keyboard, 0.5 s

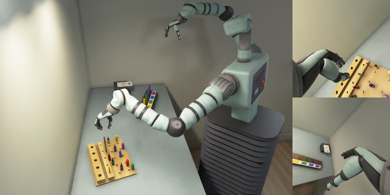R 157 439 1477, 0 100 0, -78 0 63, 81, tips 13 -10 103, 18 89 104, 3 90 105. L -224 752 976, 0 100 0, 100 0 10, 26, tips 12 -20 104, 20 -59 105, 5 -59 105. Base. Camera 934, -1 51 86, 100 2 0

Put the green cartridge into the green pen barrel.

L> a7 f81 s2 x7 thumb 0 -4 0 index 0 2 0 middle 0 2 0
